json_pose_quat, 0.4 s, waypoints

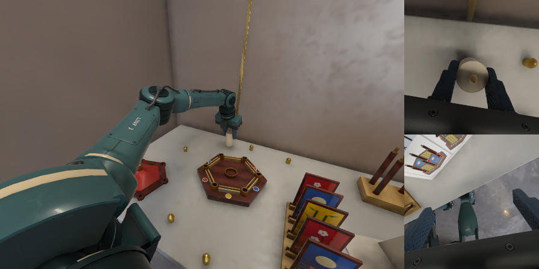R 341 -230 178, 0 0 -100, 0 -100 0, 110. L 653 432 63, 33 5 -94, 13 -99 -1, 37. Base. Head 45 29. Camera 94 64 431, 62 62 -49, 71 -71 0
{"right": {"position": [0.341, -0.230, 0.178], "rotation": [0.002, 1.000, 0.000, -0.002], "gripper": 0.110}, "left": {"position": [0.653, 0.432, 0.063], "rotation": [0.015, -0.983, -0.064, -0.169], "gripper": 0.037}, "base": [0.000, 0.000, 0.000], "head": [0.784, 0.510]}

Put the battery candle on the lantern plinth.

{"left": {"position": [0.630, 0.416, 0.123], "gripper": 0.000}}
